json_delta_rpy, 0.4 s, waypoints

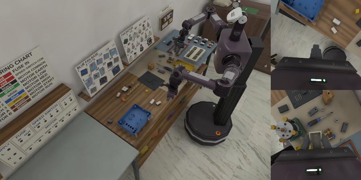R 453 -272 193, 28 19 -94, 55 -84 0, 40. L 512 374 237, 20 7 -98, -7 -99 -8, 0. Base. Camera 562 1321 1440, 14 -64 -76, -99 -14 -6

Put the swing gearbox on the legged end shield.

{"right": {"position": {"x": -52.8, "y": 143.0, "z": 38.5}, "rotation": {"roll": 0.1, "pitch": 0.2, "yaw": 26.2}, "grip": 0.27}, "left": {"position": {"x": 0.0, "y": 0.9, "z": 0.0}, "rotation": {"roll": -0.1, "pitch": 0.0, "yaw": 0.0}}, "base": {"forward": 0.0, "left": -0.1, "turn_left": 0.0}}
